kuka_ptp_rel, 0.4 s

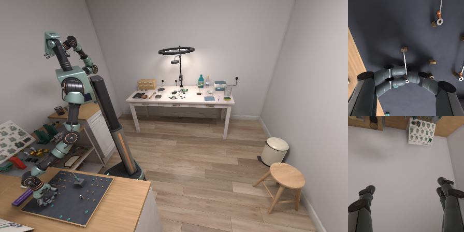R joints 103 138 133 -56 105 129, 103 -431 1647, 79 -46 -39, 52 85 5, 126, tips 0 -75 146, 12 74 147, -12 74 147. L joints 22 13 47 6 -70 25, 489 389 838, -3 11 -99, -85 -53 -3, 0, tips 0 9 129, 12 -8 130, -12 -7 131. Torso joints 937. Base. Camera 83 1347 1785, -50 -68 -54, -78 62 -7

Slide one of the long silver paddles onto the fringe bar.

R: PTP_REL {A1 0.04, A2 0.14, A3 -0.05, A4 0.08, A5 -0.04, A6 -0.10}
L: PTP_REL {A1 -4.16, A2 1.15, A3 10.88, A4 1.27, A5 -6.77, A6 0.86}
L: SET_index({index_x 0.0, index_y 0.9, index_z 0.0})
L: SET_middle({middle_x 0.0, middle_y 1.3, middle_z 0.3})
